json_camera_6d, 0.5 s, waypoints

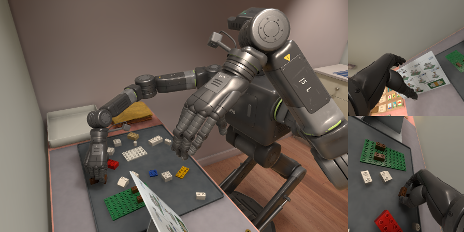R -266 232 869, -3 87 48, 5 48 -87, 16, tips 15 24 124, 15 66 125, 6 44 73, -10 40 65, -21 39 58. L 55 44 460, -3 87 48, 84 -24 48, 96, tips 15 12 123, 21 -106 124, 4 -106 125, -13 -107 122, -28 -104 102. Base. Camera 656, 2 -88 -48
{"right": {"position": [-0.266, 0.232, 0.869], "rotation": [0.999, 0.000, 0.053, 0.047, 0.484, -0.874], "gripper": 0.016, "thumb": [0.015, 0.024, 0.124], "index": [0.015, 0.066, 0.125], "middle": [0.006, 0.044, 0.073], "ring": [-0.010, 0.040, 0.065], "little": [-0.021, 0.039, 0.058]}, "left": {"position": [0.055, 0.044, 0.460], "rotation": [-0.537, -0.421, 0.731, 0.843, -0.241, 0.481], "gripper": 0.096, "thumb": [0.015, 0.012, 0.123], "index": [0.021, -0.106, 0.124], "middle": [0.004, -0.106, 0.125], "ring": [-0.013, -0.107, 0.122], "little": [-0.028, -0.104, 0.102]}, "base": [0.000, 0.000, 0.000]}

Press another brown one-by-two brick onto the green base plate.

{"right": {"position": [-0.266, 0.229, 0.866], "rotation": [0.999, 0.018, 0.033, 0.021, 0.480, -0.877], "gripper": 0.001, "thumb": [0.017, 0.043, 0.119], "index": [0.017, 0.050, 0.120], "middle": [0.006, 0.044, 0.067], "ring": [-0.010, 0.040, 0.059], "little": [-0.020, 0.040, 0.054]}, "left": {"position": [0.055, 0.044, 0.460], "rotation": [-0.540, -0.419, 0.730, 0.842, -0.244, 0.482], "gripper": 0.096, "thumb": [0.015, 0.012, 0.123], "index": [0.021, -0.106, 0.124], "middle": [0.004, -0.106, 0.125], "ring": [-0.013, -0.107, 0.122], "little": [-0.028, -0.104, 0.102]}, "base": [0.000, 0.000, 0.000]}
